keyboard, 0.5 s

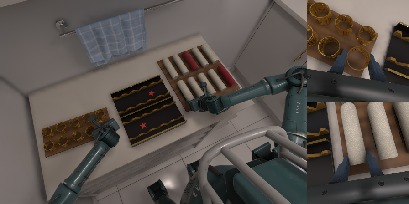R 205 848 428, -24 82 51, 91 1 42, 38. L -240 839 293, -36 77 52, 81 -2 58, 45. Base. Camera 893, 0 90 44, 100 0 0

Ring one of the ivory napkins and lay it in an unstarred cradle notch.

R> a9 r55 s4 q5 x11 L> d20 r44 w21 k4 l17 x11
